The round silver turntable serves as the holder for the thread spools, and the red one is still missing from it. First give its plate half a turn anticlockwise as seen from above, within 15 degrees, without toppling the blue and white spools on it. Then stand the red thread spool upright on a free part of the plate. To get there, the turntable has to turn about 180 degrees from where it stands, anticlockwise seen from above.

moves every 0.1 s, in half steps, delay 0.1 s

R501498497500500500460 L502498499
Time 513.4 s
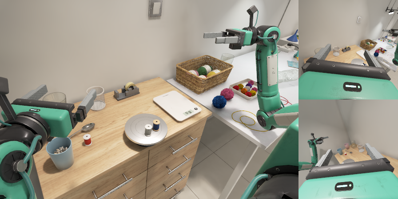C536 R554552421401507493494516599110e642632404 L450564339510507599599498490110e470640244

R489506493502500493460
R469518487505502482460 L501498497
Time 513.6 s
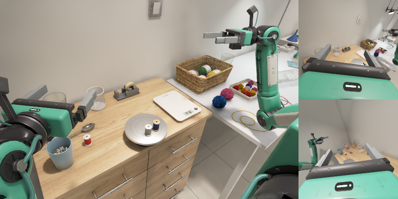C536 R554552421401507493494516599100e642632404 L450564339510507599599498490110e470640244

R448534481506504471460
R433552473506504467460
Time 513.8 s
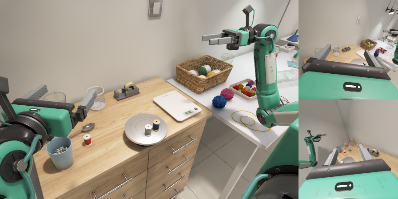C536 R549555419401516494496514599060e642630406 L450564339510507599599498490110e470640244

R428566470508504464460e465474523
R430574471507504462470e458478519
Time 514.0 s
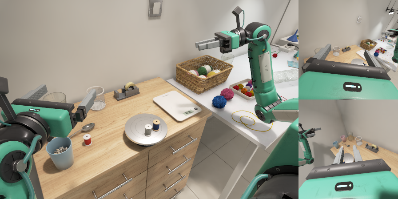C536 R541561416404529496499512599020e640626410 L450564339510507599599498490110e470640244

R431578473507502462500e455478518
R435580474507502462500e454482514
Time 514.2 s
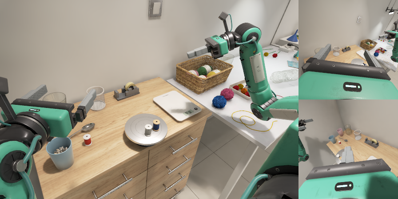C536 R533570414409542498502510600000e636624412 L450564339510507599599498490110e470640244

R440584475507504462500e450484509
R442588474509504462500e447488506
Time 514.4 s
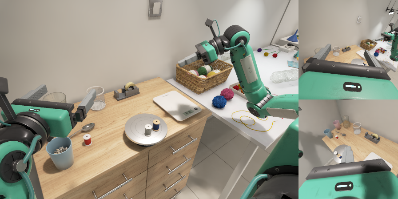C536 R526579411416555500504507600000e631622413 L450564339510507599599498490110e470640244

R447588477510504463500e446490500
R452588479508504464500e444492496
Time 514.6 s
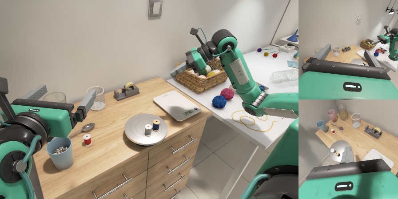C536 R521586409423563502506504600000e625620414 L450564339510507599599498490110e470640244

R456592480507504462500e444494494
R459596481507504462500
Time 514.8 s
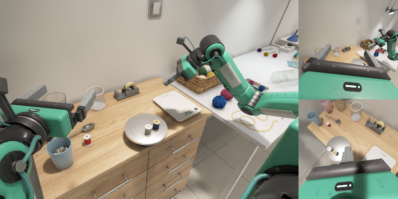C536 R514599407435576506508499600000e619619414 L450564339510507599599498490110e470640244

R466588484508504464500
R477580486508502464500e460474506
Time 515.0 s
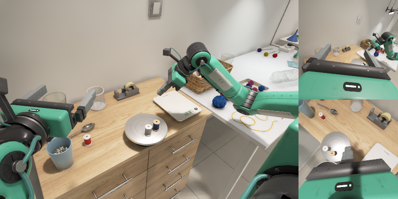C536 R509609405446584509509496599000e613619413 L450564339510507599599498490110e470640244

R489568491506502467500e472458519
R499552496506504471500e477454522
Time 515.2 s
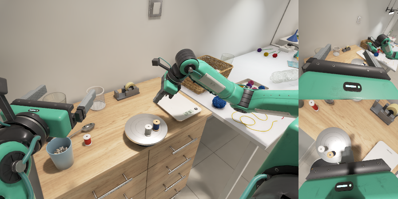C536 R507618404458590512509491599000e609617413 L450564338510507599599498490110e470640244

R502532499505502482500e486468515
R502512499502500493500
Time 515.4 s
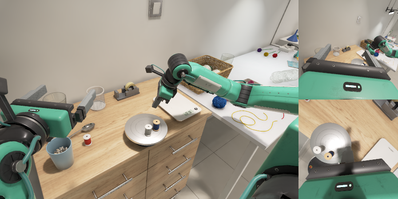C536 R506622403466593513510489599000e606612416 L450564339510507599599498490110e470640244

hold
hold
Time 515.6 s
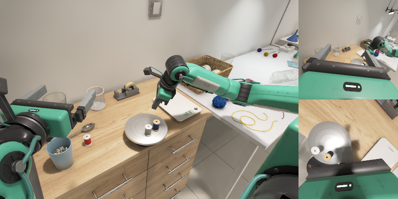C536 R506624404469594514509488599000e606610416 L450564339510507599599498490110e470640244

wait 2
R504496499
hold
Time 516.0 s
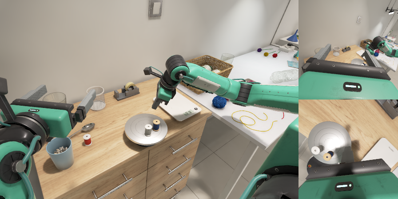C536 R506624403469594514509488599000e606610416 L450564339510507599599498490110e470640244

hold
R503502501
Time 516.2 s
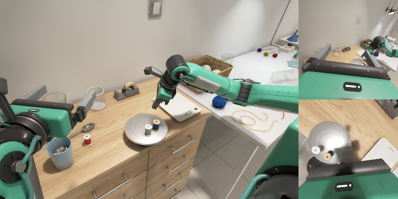C536 R507624403469594514509488599000e606610416 L450564339510507599599498490110e470640244

R496518508
R492536513
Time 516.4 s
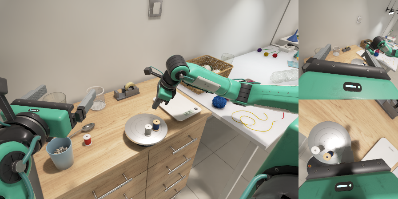C536 R507624403469594514509488599000e606610416 L450564339510507599599498490110e470640244

R493546511
R497546505
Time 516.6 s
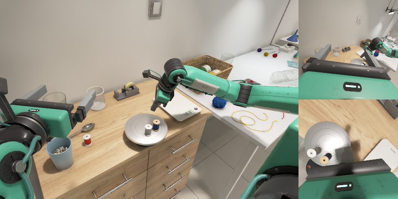C536 R505629405469594514509488599000e606611416 L450564339510507599599498490110e470640244

R501538502
R500528500
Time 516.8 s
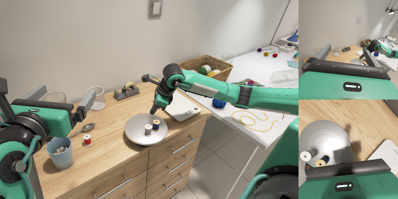C536 R505633406469594514509488599000e607613415 L450564339510507599599498490110e470640244

R494514502
R485508505
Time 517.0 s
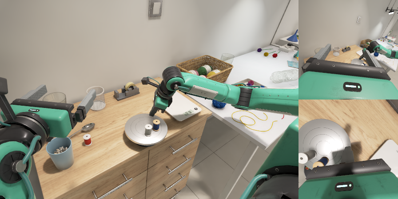C536 R504636406469594514509488599000e608614414 L450564339510507599599498490110e470640244

R471508507501500502500
R458508505501498502500
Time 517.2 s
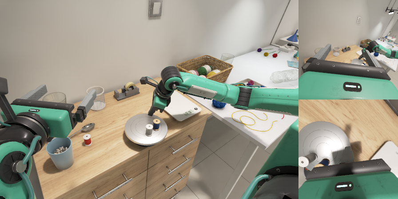C536 R502636407468594515509488599000e607614414 L450564338510507599599498490110e470640244

R445508498501494502500
R438508488501492502500
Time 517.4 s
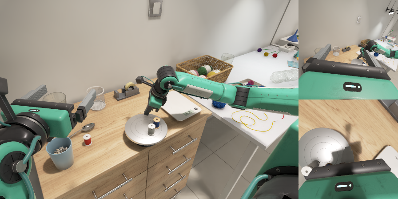C536 R498636407468593515509487599000e603613414 L450564338510507599599498490110e470640244

R437508473500492500500
R444508461498490501500
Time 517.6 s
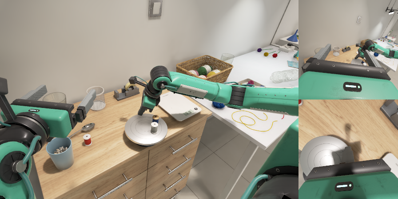C536 R490636406466593514505487599000e598612412 L450564338510507599599498490110e470640244

R453508450498488501500
R463508442500488500500e458506471
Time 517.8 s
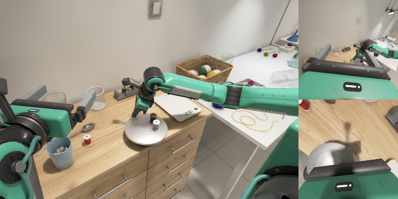C536 R483636402465593512501487599000e592611410 L450564338510507599599498490110e470640244

R473506433500488500500e463510470
R486506427500488500500
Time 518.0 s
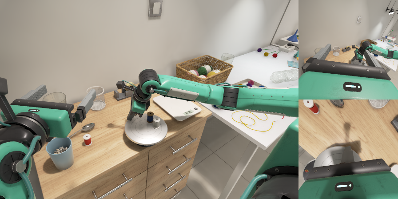C536 R479636396465593511497487599000e587611408 L450564338510507599599498490110e470640244

R501508429499488498500
R514508431499488496500
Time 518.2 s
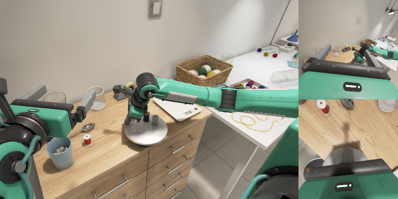C536 R478636388464593510493487599000e584611405 L450564338510507599599498490110e470640244

R530508434499490496500
R538506440499492498500
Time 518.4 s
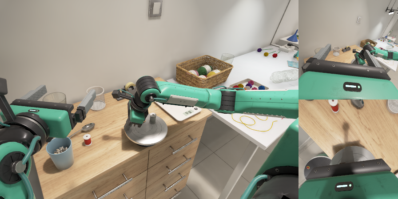C536 R479636380465593508488487598000e583612404 L450564338510507599599498490110e470640244

R542506453499494496500
R542506466
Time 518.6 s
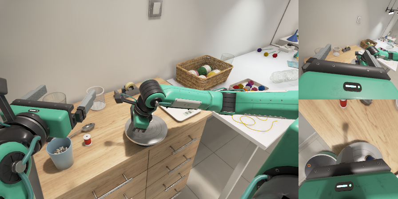C536 R483636374465593507486487598000e584614403 L450564338510507599599498490110e470640244

R533506479499498498500
R524504488
